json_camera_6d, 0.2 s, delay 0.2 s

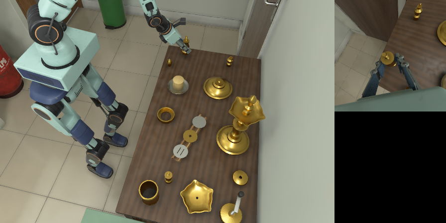R 92 -328 1248, 54 24 81, 39 78 -49, 35. Base. Camera 932, -1 -54 -84
{"arm": {"position": [0.092, -0.328, 1.248], "rotation": [0.748, -0.579, -0.325, 0.392, 0.779, -0.489], "gripper": 0.035}, "base": [0.000, 0.000, 0.000]}

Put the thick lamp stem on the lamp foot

{"arm": {"position": [0.134, -0.290, 1.188], "rotation": [0.782, -0.500, -0.373, 0.277, 0.814, -0.510], "gripper": 0.000}, "base": [0.000, 0.000, 0.000]}
